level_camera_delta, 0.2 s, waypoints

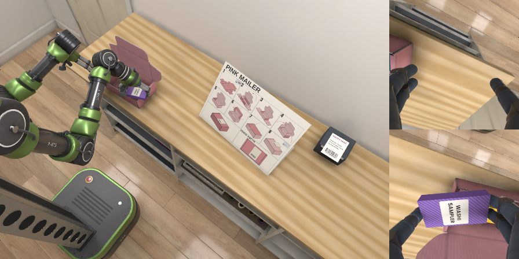R -258 990 715, 4 99 14, -97 0 26, 90, tips 0 -52 145, 12 54 146, -12 54 147. L -546 1007 876, 11 98 19, -95 4 32, 111, tips 0 65 146, 12 -63 147, -12 -64 147. Base. Camera 1117, 0 88 47, 100 0 0

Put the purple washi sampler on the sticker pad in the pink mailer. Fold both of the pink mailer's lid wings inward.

R484501526500510500485t500516500i500487500m500486501 L524499504488525494482t500489499i500511499m500510499 B500500500
